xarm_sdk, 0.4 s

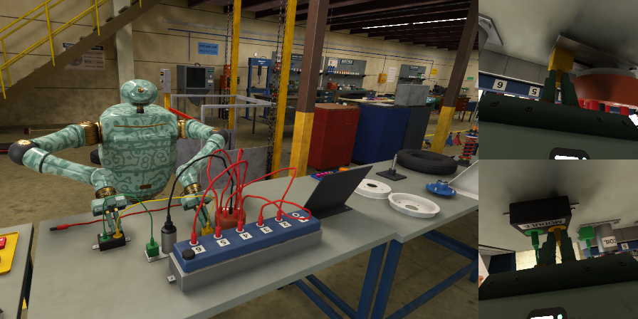R 614 -198 54, 71 12 -69, -17 98 -1, 10. L 714 104 60, 69 13 -71, -18 98 0, 10. Base. Camera 1583 -283 627, -82 49 -31, 49 87 6
right.set_servo_cartesian([614.1, -198.3, 54.2, -179.3, 46.4, -169.5])
right.set_gripper_position(78)
left.set_servo_cartesian([714.4, 104.3, 60.4, -179.8, 44.7, -169.2])
left.set_gripper_position(78)
base.move(0.0, 0.0, 0.0)

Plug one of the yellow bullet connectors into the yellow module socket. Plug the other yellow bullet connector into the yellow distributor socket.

right.set_servo_cartesian([614.5, -198.3, 43.9, -179.2, 45.1, -169.4])
right.set_gripper_position(0)
left.set_servo_cartesian([715.4, 105.2, 51.0, -179.4, 43.5, -169.0])
left.set_gripper_position(3)
